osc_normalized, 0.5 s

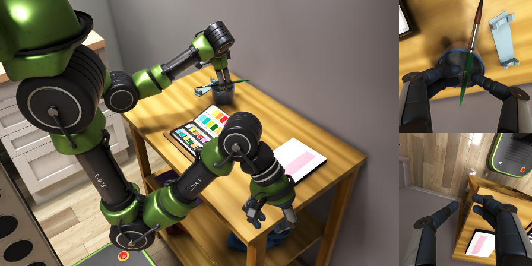R 344 -460 102, 1 0 -100, -34 94 0, 25, tips 0 -21 145, 12 21 147, -12 20 147. L 670 79 54, 12 -5 -99, 41 91 0, 17, tips 0 18 130, 12 -17 131, -12 -16 131. Base. Camera -32 -770 771, 43 63 -65, 79 -61 -6

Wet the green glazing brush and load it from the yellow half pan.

[0.000, 0.000, 0.000, 0.000, 0.000, 0.000, 0.61, 0.000, 0.000, 0.000, 0.000, 0.000, 0.000, 0.000, 0.000, 0.000, -0.021, 0.013, -0.014, 0.131, 0.258, -0.128, 0.73, 0.000, 0.000, 0.000, 0.000, 0.000, 0.000, 0.000, 0.000, 0.000, 0.000, 0.000, 0.000]
